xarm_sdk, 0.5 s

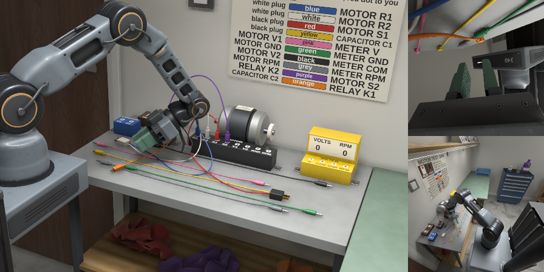R 401 -121 874, -58 60 -54, -72 -70 0, 24. Base. Camera -733 -807 1492, 84 36 -41, 41 -91 3
arm.set_servo_cartesian([401.0, -120.6, 873.9, -179.6, 57.1, -45.5])
arm.set_gripper_position(214)
base.move(0.0, 0.0, 0.0)

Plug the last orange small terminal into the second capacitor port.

arm.set_servo_cartesian([393.4, -114.7, 858.8, -179.7, 57.7, -45.1])
base.move(0.1, 0.0, 0.0)
